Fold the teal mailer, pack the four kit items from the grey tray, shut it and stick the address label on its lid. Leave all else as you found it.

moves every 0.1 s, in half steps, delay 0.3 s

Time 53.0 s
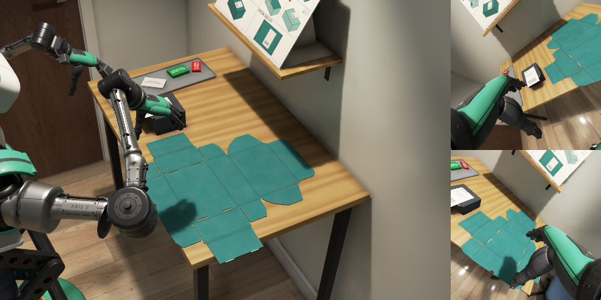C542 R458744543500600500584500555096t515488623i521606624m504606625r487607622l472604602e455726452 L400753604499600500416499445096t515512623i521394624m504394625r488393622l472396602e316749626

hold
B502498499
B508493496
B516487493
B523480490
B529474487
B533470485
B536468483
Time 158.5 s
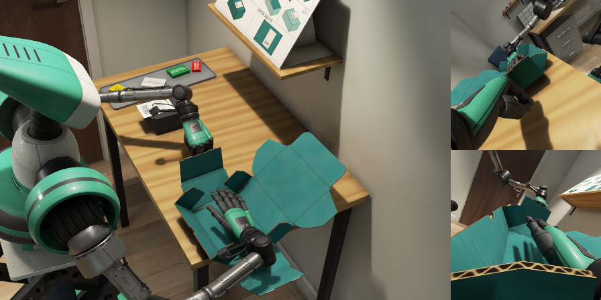C542 R503814518466583545473446580029t556604574i527643597m504653602r483645597l460622585e467783425 L482800570509598481460521589000t514458623i524452625m506449625r490459562l478460556e389768609

R500452500 L488438499503492501500t500515501i501483501m500487500r500501503l501501503
R500448500 L487434500501492502500t500516500i502483500m500486500
R500448500497500499500 L490434498501492502500i500488499r500500502l500500502
R502450499496498497500 L496434493501494502500t501504500i499493499l500500501
R502450499493496490500 L503438483501496502500
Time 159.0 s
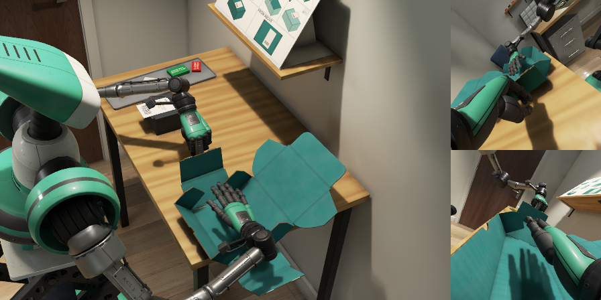C542 R503806518466583545474446580029t556604574i527643597m504653602r483645597l460622585e468782423 L480789570509598483455520587018t514470624i525438627m506437625r490460565l479461559e388765611

R502452499484496481500 L510440475503498501500i499500499
R502452499479494477500 L517456467
R502452499478492475500 L525480456499500498500t501499500i499501500e537496493
R503452501478494475500 L521498462
R503452501478494475500 L509502482
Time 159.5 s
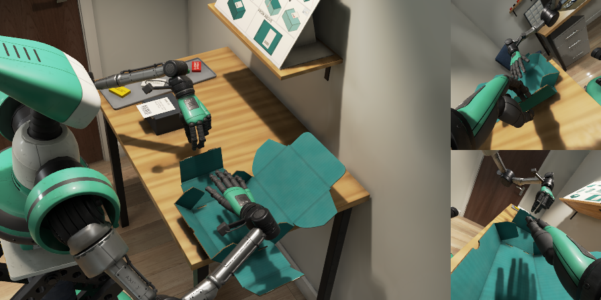C542 R504792517477592532464461585029t556604574i527643597m504653602r483645597l460622585e473776422 L482773564509598485452518586027t514475624i524432625m506433625r490460566l479461559e393760612

R502462499484496481500
hold
hold
R500500500
hold
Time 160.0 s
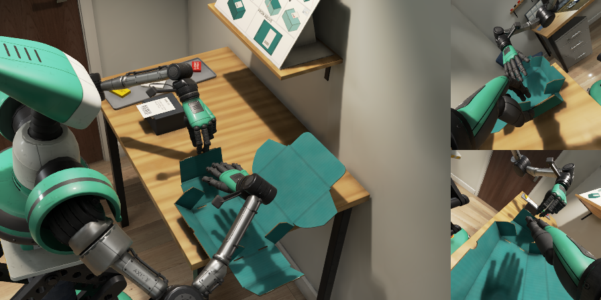C542 R505783517491598518456480587029t556604574i527643597m504653602r483645597l460622585e480769423 L484773560509598484452519586026t515474624i524433625m506433625r490460566l479461559e397761611

L500498500
R498498501
R496498502500498500500 L500498500
R496498502
hold
hold
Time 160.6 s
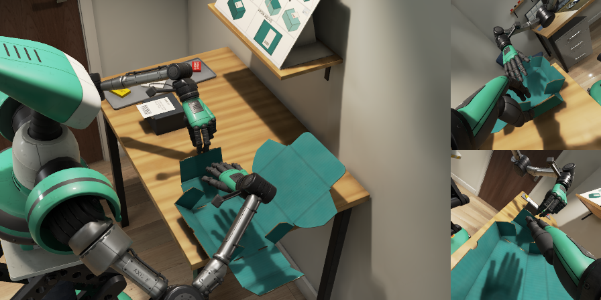C542 R505783517491598519456479587029t556604574i527643597m504653602r483645597l460622585e480769423 L484773560509598484452519586026t515474624i524433625m506433625r490460566l479461559e397760611

L500514500497500499500
L502532499495500498500
L502540499494500496500
L501540497494500496500
L501538497494500496500
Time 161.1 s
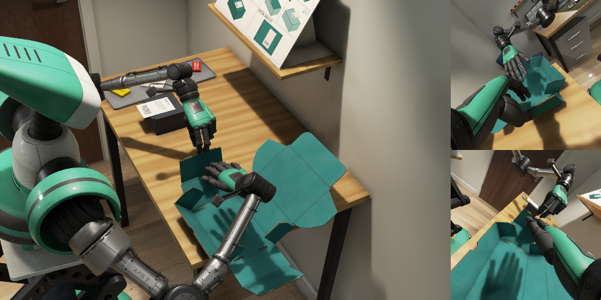C542 R505783517491598519455479587029t556604574i527643597m504653602r483645597l460622585e480769423 L484775560510598483453520586026t515474624i524433625m506433625r490460566l479461559e396762611

L499536498
L500522500497500499500
hold
hold
Lt500499500i500503500m500503500
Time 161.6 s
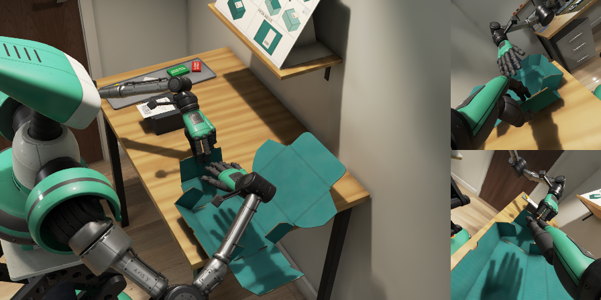C542 R505783517491598519455479587029t556604574i527643597m504653602r483645597l460622585e480769423 L485785560512597478453525585026t515474624i524433625m506433625r490460566l479461559e392766609

Lt500497500i500505500m500505500
Li500505500
Lt500497501i500505500m500505500
Lt500497500i500505500m500505500
Lt500496500i500505500m500505500
Lt500495500i500505500m500505500
